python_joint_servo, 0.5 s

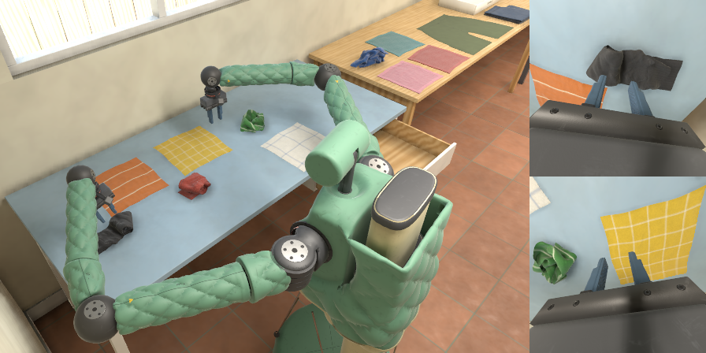R joints 108 42 -98 92 -77 94 -120, 838 -219 964, 0 -1 -100, 18 98 -1, 38. L joints 97 64 -87 98 104 -92 30, 774 420 908, -1 -20 -98, 10 98 -20, 40. Torso joints 460. Base. Camera -353 895 2031, 48 -58 -66, -78 -63 -1
right.servo_j([1.885, 0.730, -1.704, 1.607, -1.347, 1.639, -2.095])
right.gripper.move(0.038)
left.servo_j([1.695, 1.114, -1.527, 1.716, 1.811, -1.605, 0.519])
left.gripper.move(0.040)
torso.move(0.460)
base.move(0.000, 0.000, 0.000)

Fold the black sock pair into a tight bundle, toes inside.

right.servo_j([1.886, 0.730, -1.703, 1.606, -1.346, 1.640, -2.095])
left.servo_j([1.751, 1.044, -1.593, 1.791, 1.582, -1.719, 0.575])
left.gripper.move(0.051)
torso.move(0.459)
